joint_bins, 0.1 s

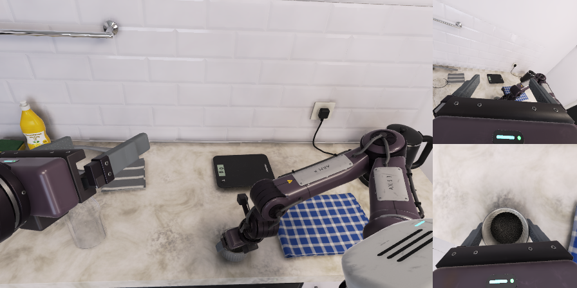R joints 103 68 -122 130 -64 -31 -9, 423 -273 31, 39 -9 -92, -40 -91 -8, 88. L joints 100 49 -35 105 -68 26 -56, 437 51 592, 31 -91 -27, -86 -39 32, 110. Torso joints 777. Camera 147 181 843, 49 -60 -64, -74 -67 5

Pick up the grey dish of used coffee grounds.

133 130 133 130 121 136 130 154 128 128 128 128 128 128 128 255 128
